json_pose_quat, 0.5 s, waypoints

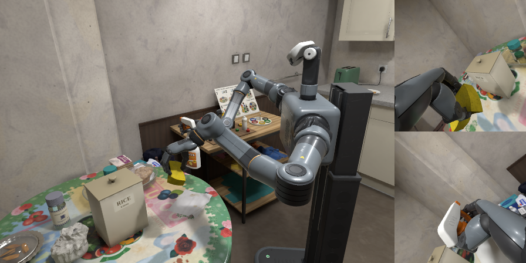R 597 -106 296, 62 79 -3, 79 -62 -1, 36, tips 17 25 123, 27 83 125, 6 72 124, -15 73 121. L 579 275 287, 24 12 -96, -92 -30 -26, 31, tips 17 -16 124, 25 -63 125, 6 -62 125, -14 -61 122. Base. Camera 357 1082 762, 14 -92 -37, -99 -13 -5
{"right": {"position": [0.597, -0.106, 0.296], "rotation": [0.307, -0.647, -0.313, -0.624], "gripper": 0.036, "thumb": [0.017, 0.025, 0.123], "index": [0.027, 0.083, 0.125], "middle": [0.006, 0.072, 0.124], "ring": [-0.015, 0.073, 0.121]}, "left": {"position": [0.579, 0.275, 0.287], "rotation": [0.118, -0.804, 0.579, -0.062], "gripper": 0.031, "thumb": [0.017, -0.016, 0.124], "index": [0.025, -0.063, 0.125], "middle": [0.006, -0.062, 0.125], "ring": [-0.014, -0.061, 0.122]}, "base": [0.000, 0.000, 0.000]}

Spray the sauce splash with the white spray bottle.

{"right": {"position": [0.597, -0.109, 0.296], "rotation": [0.307, -0.649, -0.313, -0.622], "gripper": 0.021, "thumb": [0.018, 0.032, 0.122], "index": [0.027, 0.081, 0.125], "middle": [0.006, 0.068, 0.124], "ring": [-0.015, 0.074, 0.121]}, "left": {"position": [0.581, 0.272, 0.286], "rotation": [0.119, -0.805, 0.579, -0.061], "gripper": 0.015, "thumb": [0.017, -0.025, 0.123], "index": [0.025, -0.058, 0.125], "middle": [0.006, -0.060, 0.124], "ring": [-0.014, -0.060, 0.121]}, "base": [-0.018, 0.000, 0.050]}
